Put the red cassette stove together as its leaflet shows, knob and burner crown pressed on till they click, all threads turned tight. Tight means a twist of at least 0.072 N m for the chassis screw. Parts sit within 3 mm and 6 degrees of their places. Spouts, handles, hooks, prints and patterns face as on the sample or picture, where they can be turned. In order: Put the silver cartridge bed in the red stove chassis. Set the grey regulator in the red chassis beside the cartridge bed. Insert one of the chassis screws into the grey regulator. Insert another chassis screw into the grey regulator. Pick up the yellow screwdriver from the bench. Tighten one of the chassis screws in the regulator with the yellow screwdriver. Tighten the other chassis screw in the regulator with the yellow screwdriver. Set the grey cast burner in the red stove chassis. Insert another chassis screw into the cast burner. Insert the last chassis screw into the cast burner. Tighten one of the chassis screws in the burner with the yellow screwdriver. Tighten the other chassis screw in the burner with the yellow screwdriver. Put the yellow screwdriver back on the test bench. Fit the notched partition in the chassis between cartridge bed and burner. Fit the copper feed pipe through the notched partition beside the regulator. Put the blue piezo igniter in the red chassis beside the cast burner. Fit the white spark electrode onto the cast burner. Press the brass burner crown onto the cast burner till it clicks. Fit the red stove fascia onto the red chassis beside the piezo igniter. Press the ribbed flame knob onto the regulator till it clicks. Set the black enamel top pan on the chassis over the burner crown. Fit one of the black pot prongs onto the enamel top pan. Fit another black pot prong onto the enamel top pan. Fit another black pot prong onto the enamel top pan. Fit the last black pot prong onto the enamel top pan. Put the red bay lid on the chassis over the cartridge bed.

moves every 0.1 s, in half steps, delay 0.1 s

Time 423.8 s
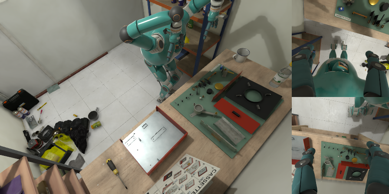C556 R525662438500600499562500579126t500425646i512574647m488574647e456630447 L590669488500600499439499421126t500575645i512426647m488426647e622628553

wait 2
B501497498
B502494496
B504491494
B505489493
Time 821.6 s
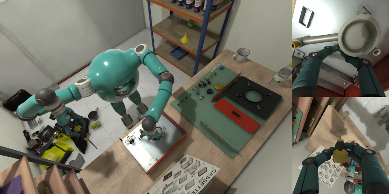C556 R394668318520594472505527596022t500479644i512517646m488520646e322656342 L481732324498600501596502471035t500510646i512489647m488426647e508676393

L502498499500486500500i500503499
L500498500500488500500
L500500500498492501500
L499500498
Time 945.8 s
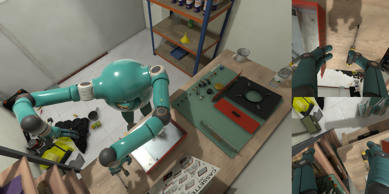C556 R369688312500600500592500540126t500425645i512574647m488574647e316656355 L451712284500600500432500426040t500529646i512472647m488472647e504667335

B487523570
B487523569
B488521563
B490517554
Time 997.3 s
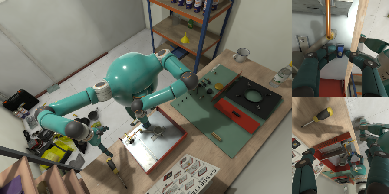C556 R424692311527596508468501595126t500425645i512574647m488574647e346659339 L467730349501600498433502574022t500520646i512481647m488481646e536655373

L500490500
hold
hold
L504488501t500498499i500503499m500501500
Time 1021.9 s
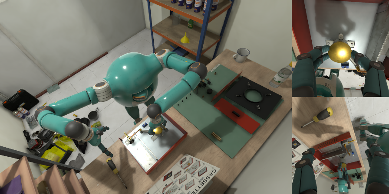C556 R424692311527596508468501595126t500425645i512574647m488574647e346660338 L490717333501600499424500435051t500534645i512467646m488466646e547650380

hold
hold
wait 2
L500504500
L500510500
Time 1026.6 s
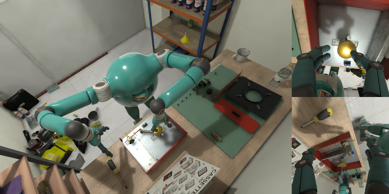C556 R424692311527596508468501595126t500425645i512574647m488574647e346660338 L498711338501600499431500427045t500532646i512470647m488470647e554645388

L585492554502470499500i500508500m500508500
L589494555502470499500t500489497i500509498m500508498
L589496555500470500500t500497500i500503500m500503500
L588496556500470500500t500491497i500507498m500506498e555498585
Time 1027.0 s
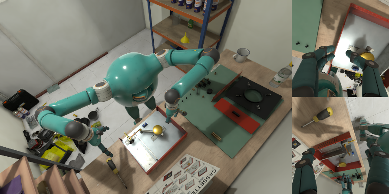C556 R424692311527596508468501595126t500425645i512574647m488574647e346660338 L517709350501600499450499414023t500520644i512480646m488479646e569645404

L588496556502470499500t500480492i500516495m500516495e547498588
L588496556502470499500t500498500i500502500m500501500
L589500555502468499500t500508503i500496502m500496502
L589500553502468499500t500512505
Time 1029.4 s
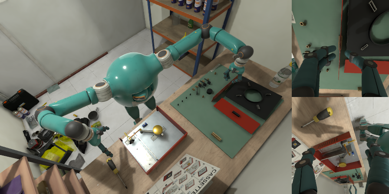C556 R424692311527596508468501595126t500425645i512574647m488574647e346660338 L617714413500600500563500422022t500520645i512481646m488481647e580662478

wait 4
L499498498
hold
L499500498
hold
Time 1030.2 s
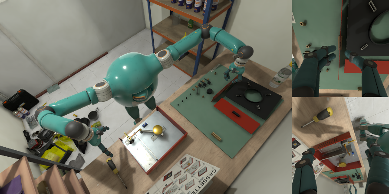C556 R424692311527596508468501595126t500425645i512574647m488574647e346660338 L617714413500600499563500422022t500520645i512481646m488481647e580662477

hold
L500508500
L500520500502498499500
L498532501
L498540501
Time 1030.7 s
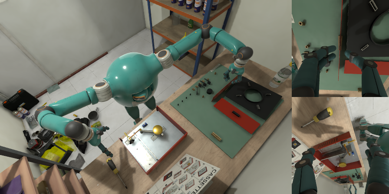C556 R424692311527596508468501595126t500425645i512574647m488574647e346660338 L617716413500600500563500423022t500520645i512481646m488481647e580662477

L501538502
L501530502
L500518500
L500512500
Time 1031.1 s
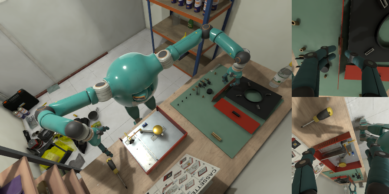C556 R424692311527596508468501595126t500425645i512574647m488574647e346660338 L617724413500600500564500423022t500520645i512481646m488481647e580662478

hold
hold
hold
Lt500495500i500504500m500505500
hold
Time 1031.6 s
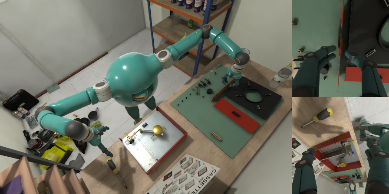C556 R424692311527596508468501595126t500425645i512574647m488574647e346660338 L617725413500600500564500423022t500520645i512481646m488481647e580662478

Lt500495500i500504500m500505500
Lt500495500i500505500m500505500
Lt500495500m500505500
Lt500495500i500505500m500506500
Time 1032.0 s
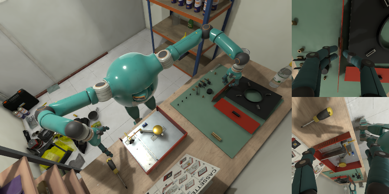C556 R424692311527596508468501595126t500425645i512574647m488574647e346660338 L617725413500600500564500423009t500513645i512487646m488487647e580662478

Lt500495500i500505500m500506500
Lt500495500i500505500m500506500
Lt500496500i500505500
Lt500499499i500501500m500502499
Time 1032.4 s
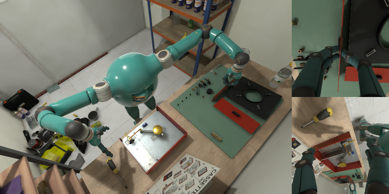C556 R424692311527596508468501595126t500425645i512574647m488574647e346660338 L617725413500600500564500423000t500508646i512492647m488492648e580662478

Lt500486492i500510495m500512494
Lt500474483i500519489m500521488
Lt500467476i500526484m500528483
Li500525486
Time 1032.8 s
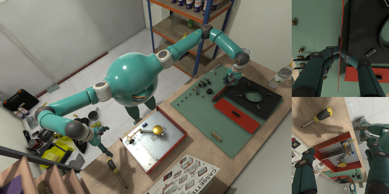C556 R424692311527596508468501595126t500425645i512574647m488574647e346660338 L617725413500600500564500423000t500506644i512494646m488494646e580662478

Lt500469478i500524486
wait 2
L499496498
L499492498
L500486500
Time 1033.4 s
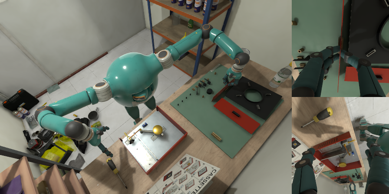C556 R424692311527596508468501595126t500425645i512574647m488574647e346660338 L617725413500600501563500423000t500506644i512494646m488494646e580662478

L500480500
L500472500
L499468498
L492472494500506500500
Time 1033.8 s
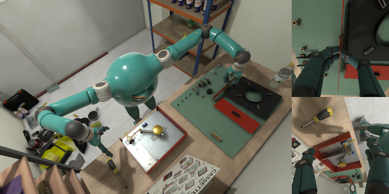C556 R424692311527596508468501595126t500425645i512574647m488574647e346660338 L617720413500600500563500423000t500506644i512494646m488494646e580662478

L479476488500514500500
L456472474500526500500
L435466460501540502500
L417464451501550502500
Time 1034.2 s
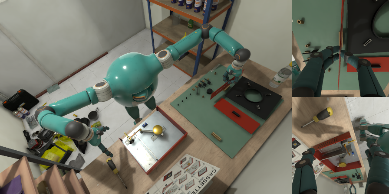C556 R424692311527596508468501595126t500425645i512574647m488574647e346660338 L610714409500600500551500414000t500506644i512494646m488494646e580661476

L407464446503556501500
L405466447503558501500
L403470447501558502500
L404474449501556502500
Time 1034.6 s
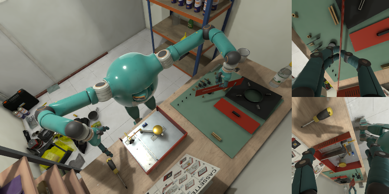C556 R424692311527596508468501595126t500425645i512574647m488574647e346660338 L592707398500600502517501401000t500506644i512494646m488494646e582660471

L404474451501556502500e507476445
L402476452500558500500e504472440
L400478452500558500500e501470432
L401482454503558501500
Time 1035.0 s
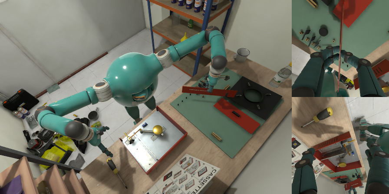C556 R424692311527596508468501595126t500425645i512574647m488574647e346660338 L568701386502600502468502405000t500506644i512494646m488494646e584653455

L402482456501556502500
R502502499500494500500 L400486457501556502500
R506500498499484503500 L400488459500558500500
R510500499499468504500 L400490459500558500500e477474411
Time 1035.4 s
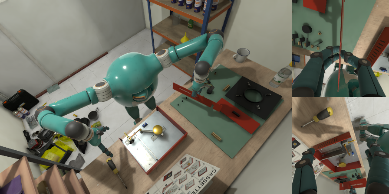C556 R424692311527596508467501594126t500425645i512574647m488574647e347659338 L549698378502600502435503424000t500506644i512494646m488494646e583649441

R516502497497454505500 L400492459500556500500e469472411
R520502496496444508500 L399494461500556500500t500470479i500525485e461478405
R520500498496440508500 L398498464500558500500e457484407
R522498497494438506500 L396498464500558500500e451486409
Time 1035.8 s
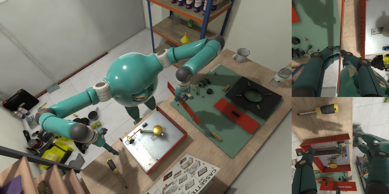C556 R427692310519597513439501579126t500425645i512574647m488574647e352657333 L527696369505600502409505459000t500506644i512494646m488494646e576644421

R522500497494438506500 L397502466500558500500e444488413
R521502500493438504500 L397504468500558500500e437492415
R521502500492438502500 L397506468500556500500e431498417
R520500498492438502500 L396508471500556500500e427500423
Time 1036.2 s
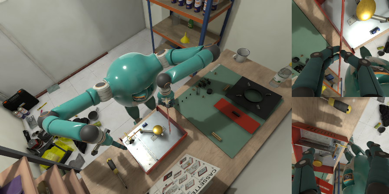C556 R432692310507599514407501537126t500425645i512574647m488574647e362654325 L501697361506600500401506509000t500506644i512494646m488494646e560641396

R520500498492436502500 L394510471500558500500e422504429
R520502498492436501500 L394512471498558501500e420510434
R518502498492438501500 L395514475498556501500e418514441
R519500500491438499500 L402516477498552501500e418516449
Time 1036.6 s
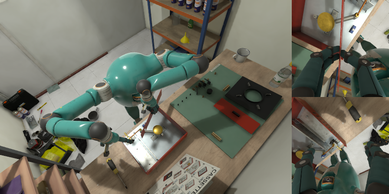C556 R436693309500600509401501489126t500425645i512574647m488574647e368652322 L477699354506600497414507550000t500506644i512494646m488494646e541643381

R521502500491438497500 L412518480498548501500e424514460
R518500498492442496500 L437512487500534500500
R516500499495450497500 L464508493500520500500
R513500500497464497500 L484504497
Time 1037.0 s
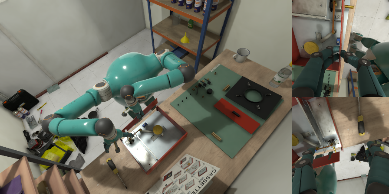C556 R440693308499600502415500447126t500425645i512574647m488574647e371652320 L461703350505600495433507574000t500506644i512494646m488494646e529645375

R508500499497478497500 L497500499499502503500
R502500499497490499500
L500500500
hold
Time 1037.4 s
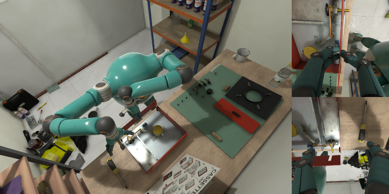C556 R441693308500600500424500435126t500425645i512574647m488574647e371652320 L459703350504600495435507576000t500506644i512494646m488494646e529646374

hold
hold
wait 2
L500510500496500499500
L500518500493500498500t500470480m500528483
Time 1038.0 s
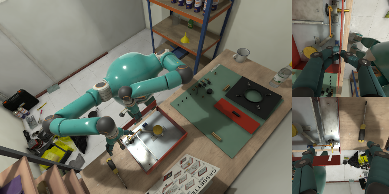C556 R441693308500600500424500435126t500425645i512574647m488574647e371652320 L459703350504600494435507576000t500506644i512494646m488494646e529646374

L500518500496500499500
L500512500
L503506501498500501500
L503502503
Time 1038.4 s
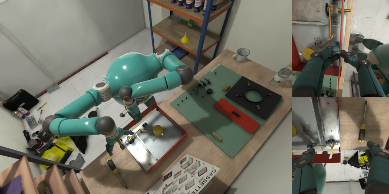C556 R441693308500600500424500435126t500425645i512574647m488574647e371652320 L459707350505599491435510575000t500506644i512494646m488494646e529647374

L503500503
L503500501
L500502500502500499500
L500504500
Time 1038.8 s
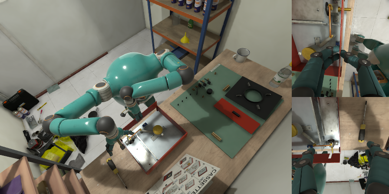C556 R441693308500600500424500435126t500425645i512574647m488574647e371652320 L460707350504599490435510575000t500506644i512494646m488494646e530647374

L500506500503500497500
L498506501
L497506499501500497500
hold
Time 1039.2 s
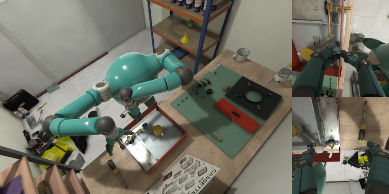C556 R441693308500600500424500435126t500425645i512574647m488574647e371652320 L459708350506600492435510575000t500506644i512494646m488494646e528648373

L499502498
L500502500500498500500
L500502500
L500502500500500500500
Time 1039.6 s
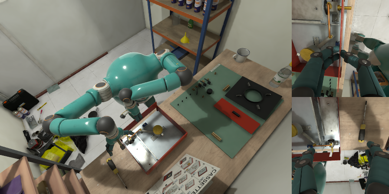C556 R441693308500600500424500435126t500425645i512574647m488574647e371652320 L459709350507600493435510575000t500506644i512494646m488494646e528648373

L500502500500504500500
L500500500500506500500
L500500500500502500500
L500500500500498500500
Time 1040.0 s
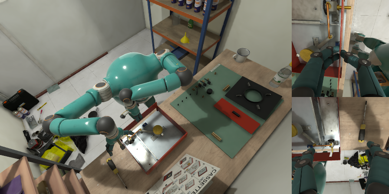C556 R441693308500600500424500435126t500425645i512574647m488574647e371652320 L459710350506600492436510577000t500506644i512494646m488494646e528648373

L500502500500496500500
L500502500500496500500
hold
L500500500500500500500
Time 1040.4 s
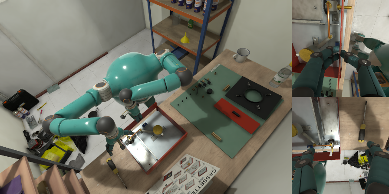C556 R441693308500600500424500435126t500425645i512574647m488574647e371652320 L459710350507600493435510575000t500506644i512494646m488494646e528648373

L500500500500504500500
L500502500500506500500
Lt500471481m500528482
L498500501500500500500
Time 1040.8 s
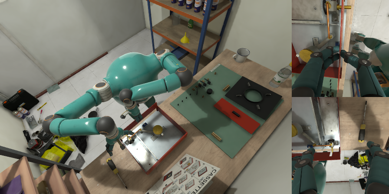C556 R441693308500600500424500435126t500425645i512574647m488574647e371652320 L460710350506600492437510577000t500506644i512494646m488494646e528649373

L498500501500494500500
L500502500500492500500
hold
L500500500500502500500
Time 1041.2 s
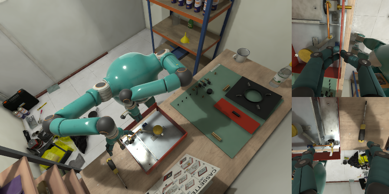C556 R441693308500600500424500435126t500425645i512574647m488574647e371652320 L459711350507600493434510575000t500506644i512494646m488494646e528649373

L500500500500506500500
L500502500
hold
L500502500
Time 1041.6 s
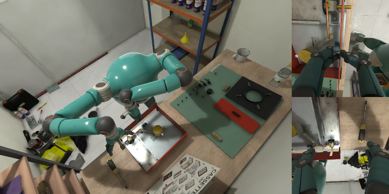C556 R441693308500600500424500435126t500425645i512574647m488574647e371652320 L459711350506600493436510576000t500506644i512494646m488494646e528649373

L500504500500498500500
L500506500
hold
hold
